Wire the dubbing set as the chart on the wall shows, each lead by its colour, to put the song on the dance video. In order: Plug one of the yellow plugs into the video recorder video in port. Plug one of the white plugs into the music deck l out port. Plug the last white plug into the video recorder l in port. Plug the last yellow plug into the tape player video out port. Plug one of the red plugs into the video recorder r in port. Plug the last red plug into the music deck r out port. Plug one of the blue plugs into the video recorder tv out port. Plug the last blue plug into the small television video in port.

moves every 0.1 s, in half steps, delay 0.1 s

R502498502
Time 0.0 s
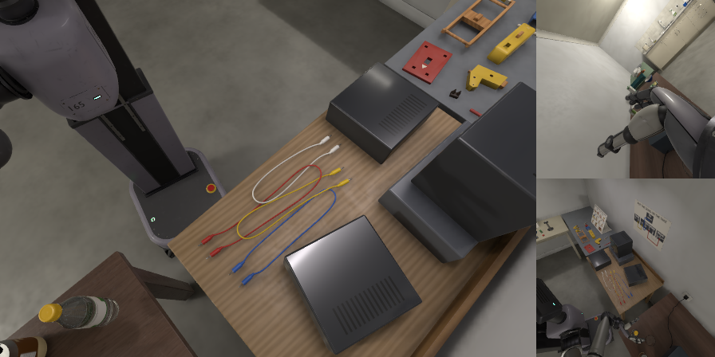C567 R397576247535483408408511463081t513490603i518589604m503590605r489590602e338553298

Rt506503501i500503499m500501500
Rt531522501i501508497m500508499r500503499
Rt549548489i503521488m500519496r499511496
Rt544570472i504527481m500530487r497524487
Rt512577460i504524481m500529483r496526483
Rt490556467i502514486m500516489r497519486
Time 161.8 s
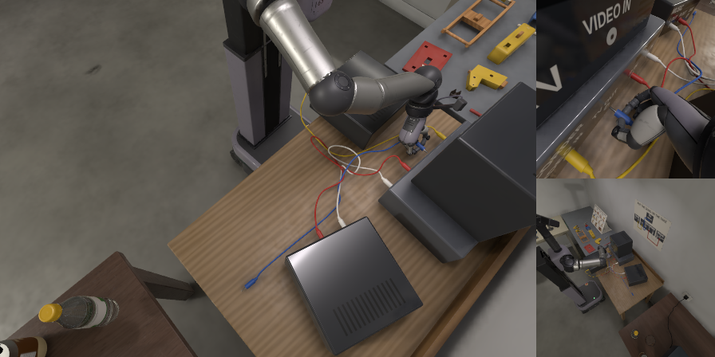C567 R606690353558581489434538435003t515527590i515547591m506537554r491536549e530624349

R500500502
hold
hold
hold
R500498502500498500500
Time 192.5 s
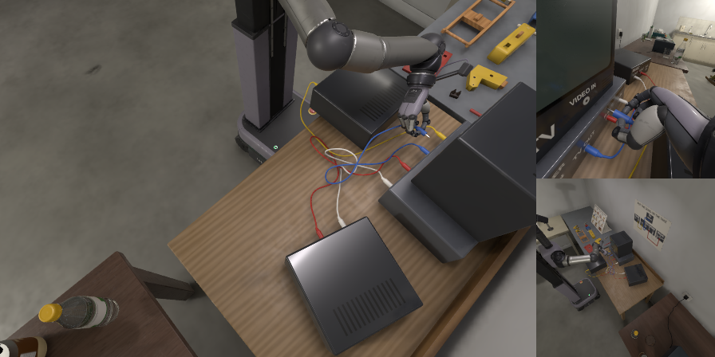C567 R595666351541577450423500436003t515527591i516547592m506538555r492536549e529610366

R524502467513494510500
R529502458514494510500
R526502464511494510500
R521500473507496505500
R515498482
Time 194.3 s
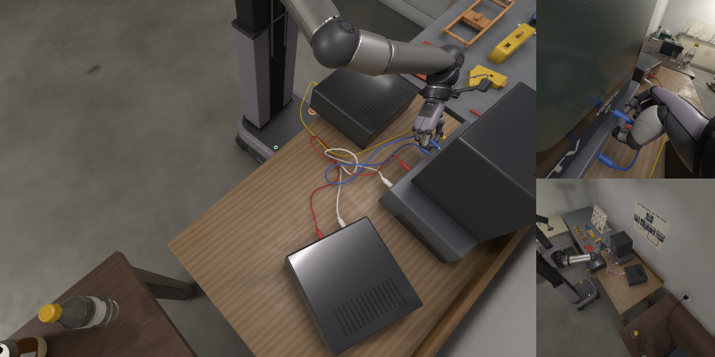C567 R601667341538582458426500433003t515527591i516547592m506538555r492536549e532610368

R502500502482512485500
R501500504479514482500
R499500504480512485500
R499500504487508490500
R500498502
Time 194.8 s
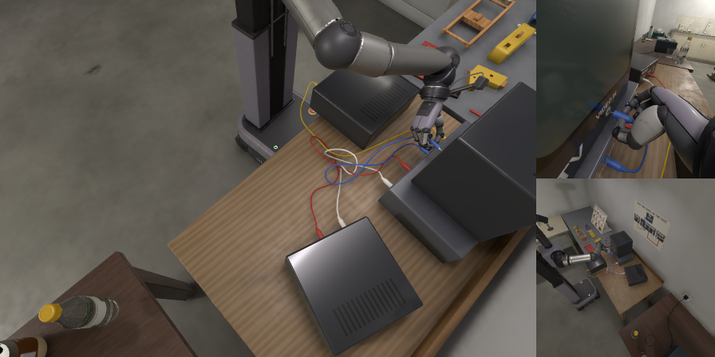C567 R601667341542573446421500439003t514527590i516547592m506538555r492536549e533612369

hold
hold
hold
hold
R500498502
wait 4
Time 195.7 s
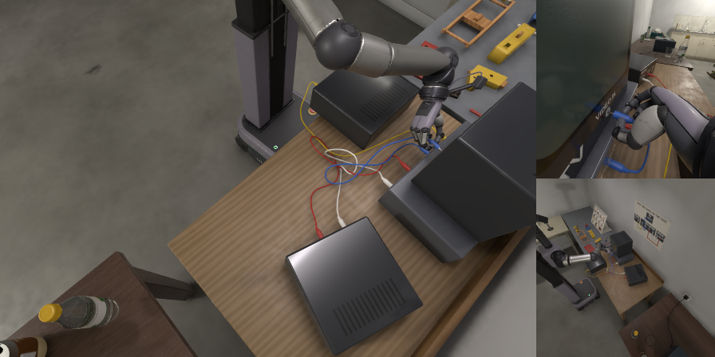C567 R601667341542572445421500439003t514527590i516547592m506538555r492536549e533612369

hold
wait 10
R502498498500508500500
R505498495500514500500t501507498i501494497
R508498491t501507497i501493496m500500499r500500499
R510498489t501509496i501492495
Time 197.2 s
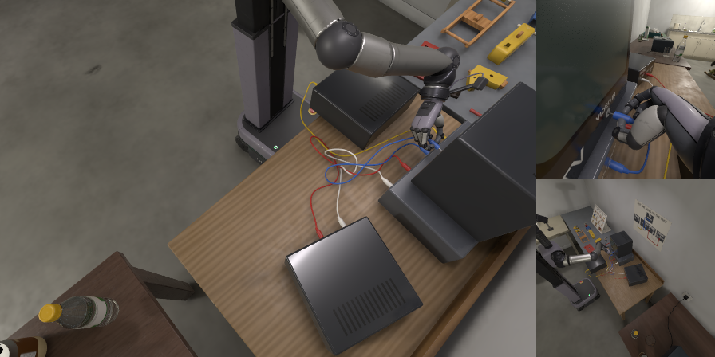C567 R602667341540572443418500443003t514527590i516546592m506538555r492536549e535613370

R508498489t502510496i502491495
R508500489t502512495i502489493m500500499r500500499
Rt502513494i502488492
Rt503514493i500487491
R505500497t504515493r500500499
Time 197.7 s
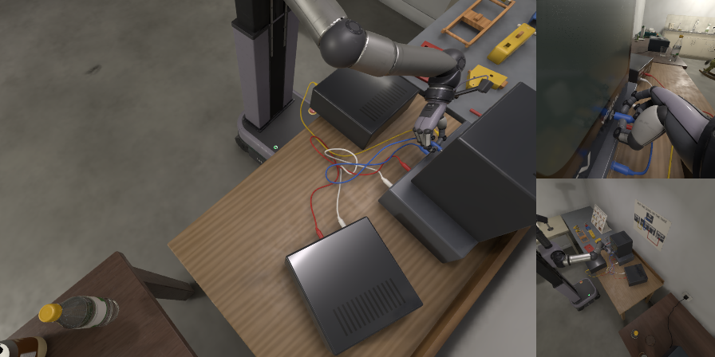C567 R602667339539572443417500444002t512527590i517546592m506538553r492536548e536613370

Ri502486491
hold
hold
R505500497t505517491i504484488
R507498495
R514498488t505518491i504483488
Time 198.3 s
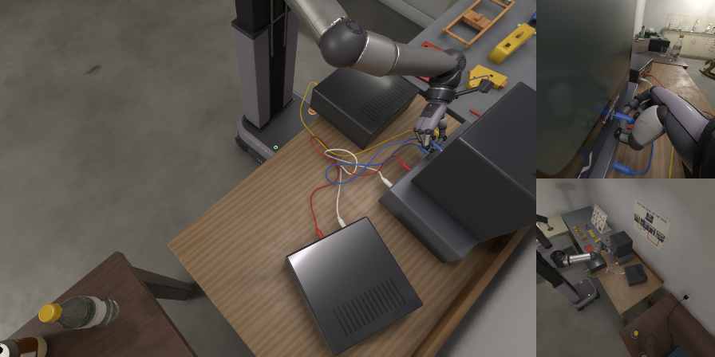C567 R603667339539572443417500444002t511528590i515546592m506538553r492536547e536613370

R519498481
R520498479
hold
hold
hold
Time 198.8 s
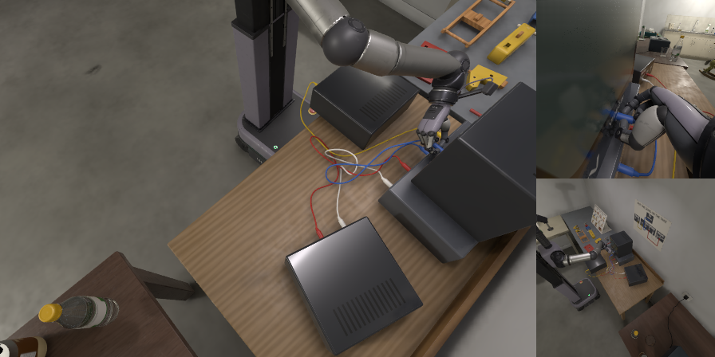C567 R604667338538572443417500444001t510528590i515547593m506538553r492536547e538613371

hold
R502500500
R494500509
R494500511
hold
Rt505514494i503486491m500500499
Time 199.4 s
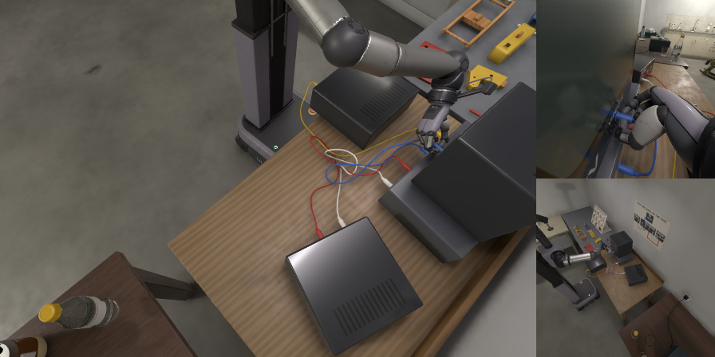C567 R604667338539572443417500444001t512528590i515547593m506538553r492536547e537612370

Rt504515493i503485490
Rt505516491i504483488
R497498506t504518490i504482487
Rt504516491i503484488m500500501
R497498504t503508496i502494494m500499505r500499503
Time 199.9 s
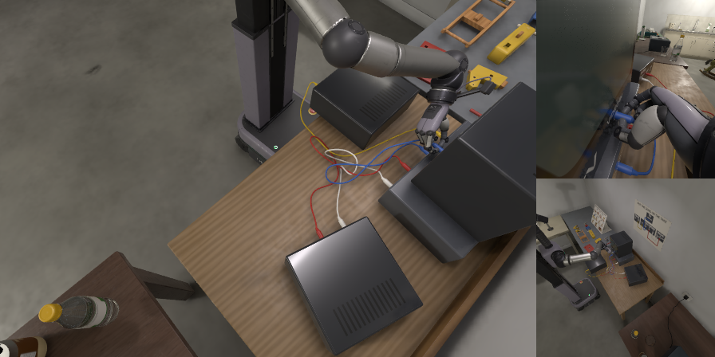C567 R604667338539572443417500444001t512528591i515546593m506538552r492536547e537612370

R500498502t502498499i499506497m500499507r500498507
Rt502494501i499510499m500500507r500499506
R497486506t501492501i498511499m500500505r500499506
R490470514i498507500m500500504r500500506
R485460520496500497500t500498499i499502500r500499504
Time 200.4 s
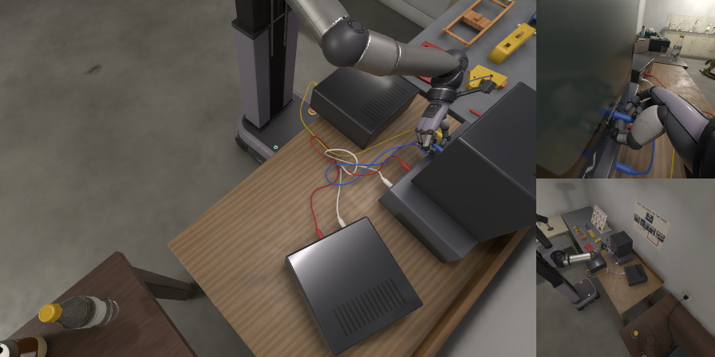C567 R603666339539572443417500444013t514522591i515557591m506537561r492534555e536612370

R482460521489500492500t500500499r500500501
R487472518486500490500r500500499
R492484511
R497492508r500500499
R499496504
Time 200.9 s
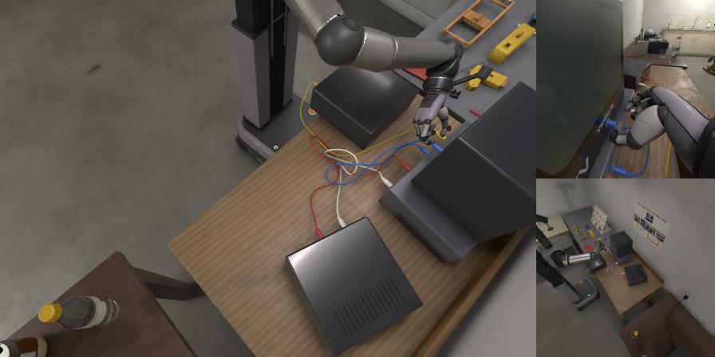C567 R601660342542566438417501444013t514522590i514557591m506536562r492534556e534609369

hold
hold
B497501500
B489503500
B477505501
B465508501
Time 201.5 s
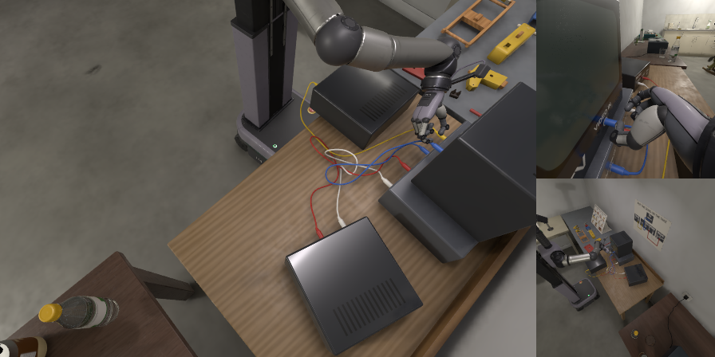C567 R599661345542567438417501444013t514522590i514557591m506536562r492534556e531609373

B454511501
B446513501
B441514502
B438515502
B438515502
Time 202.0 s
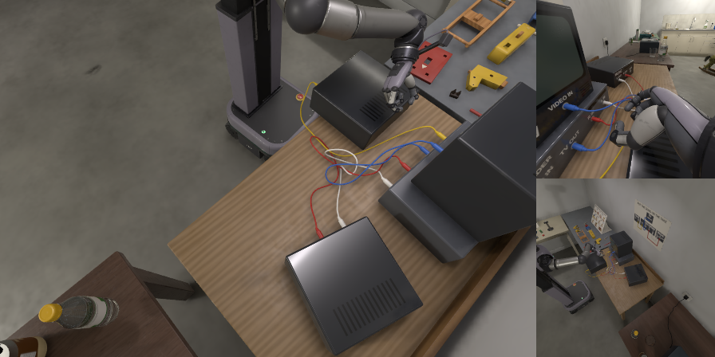C567 R582660371543566438417501444013t514522590i514557591m506536562r492534556e515609397

B440514502
B445513502
B452511501
B462509501
B473507501
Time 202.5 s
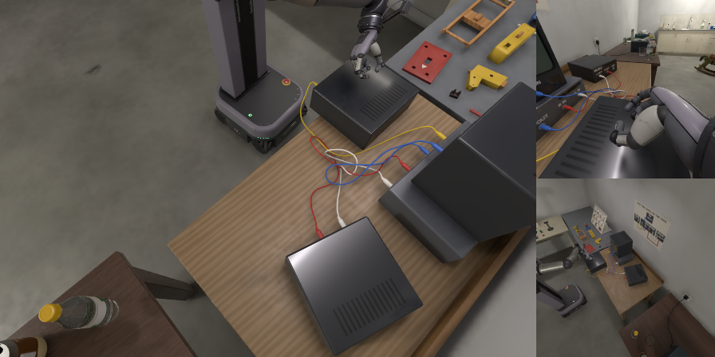C567 R566660396543566438418501443013t514522590i514557591m506536562r492534556e499609421

B485504500
hold
hold
hold
hold
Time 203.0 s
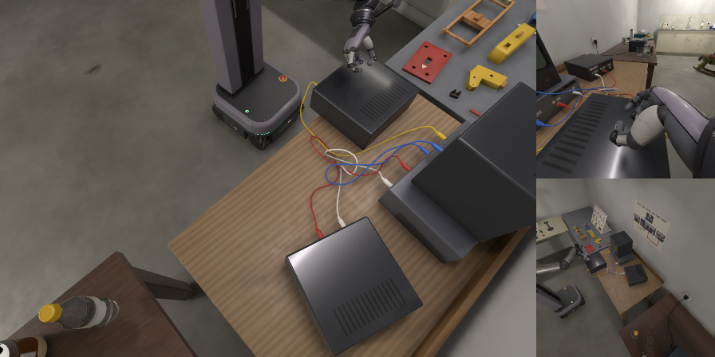C567 R565660398543566439418501443013t514522590i514557591m506536562r492534556e497609424

hold
hold
hold
hold
R482508523502496502500
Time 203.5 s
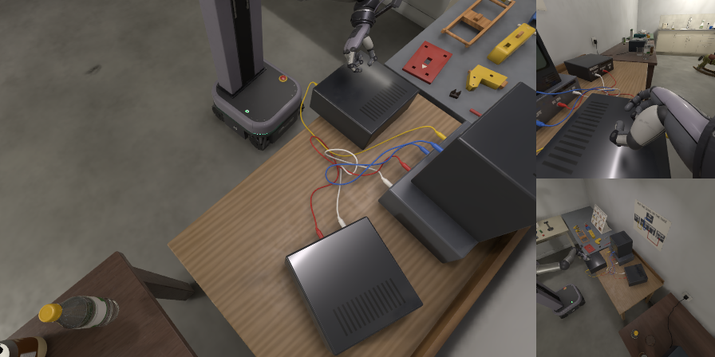C567 R565660398543566439418501443013t514522590i514557591m506536562r492534556e497609424

R462516544502490502500
R446524560503486505500
R439526563503484505500
R437528565505484505500
R439526563505486505500e471494489
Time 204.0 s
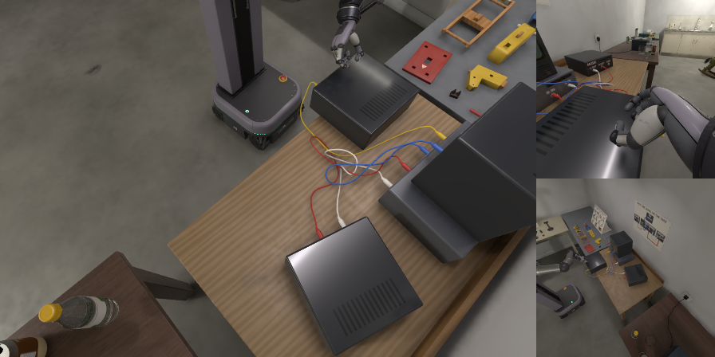C567 R555665408547568444423500436013t514522590i514557591m506536562r492534556e490610421

R449522554503488505500e481480491
R458518544504490503500e496474497
R473512528
hold
hold
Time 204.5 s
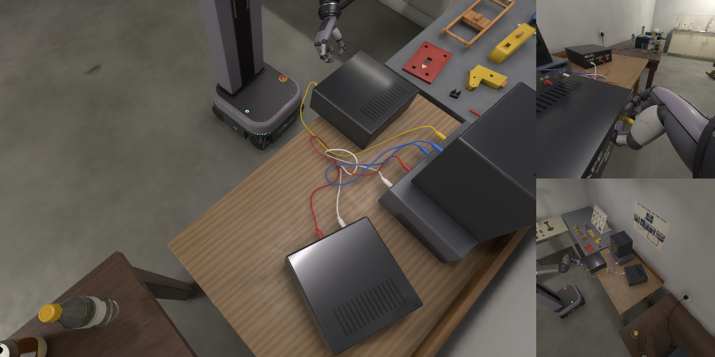C567 R548668416549570449427500431013t514522590i514557591m506536562r492534556e488607420

hold
hold
R500516502
R500534502500500502500
R500550502
R502556500
